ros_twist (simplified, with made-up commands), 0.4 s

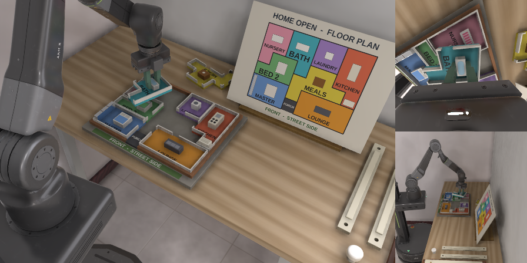R 559 -29 87, 0 1 -100, 86 -51 0, 21. Base. Camera -255 -518 842, 64 26 -72, 39 -92 2

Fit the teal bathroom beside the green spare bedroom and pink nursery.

twist: {linear: {x: 0.057, y: -0.118, z: -0.030}, angular: {x: 0.00, y: 0.00, z: 0.73}}
gripper: {position: 0.015}
cmd_vel: {linear: {x: 0.000, y: 0.000}, angular: {z: 0.000}}
